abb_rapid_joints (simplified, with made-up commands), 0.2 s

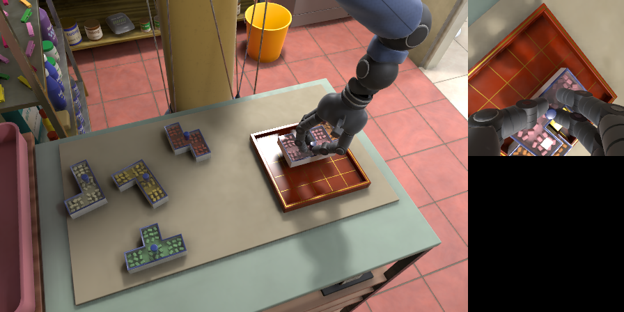R joints 93 -2 -129 82 -65 11 -49, 722 55 93, -8 -23 -97, -72 -65 22, 7, tips 0 -8 173, 15 23 178, -15 20 177. Torso joints 915. Base. Camera 1166 -351 828, -53 23 -81, 34 94 4
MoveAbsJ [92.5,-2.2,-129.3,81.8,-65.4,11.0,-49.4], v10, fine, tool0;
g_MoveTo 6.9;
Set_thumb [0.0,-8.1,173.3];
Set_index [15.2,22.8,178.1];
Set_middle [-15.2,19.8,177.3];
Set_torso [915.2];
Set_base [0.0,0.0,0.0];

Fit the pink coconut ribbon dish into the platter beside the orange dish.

MoveAbsJ [91.9,-2.4,-129.6,81.1,-65.1,10.8,-49.7], v50, fine, tool0;
g_MoveTo 0.0;
Set_thumb [0.0,5.3,165.5];
Set_index [15.2,22.7,178.2];
Set_middle [-15.2,3.4,171.3];
Set_base [0.0,0.1,0.0];
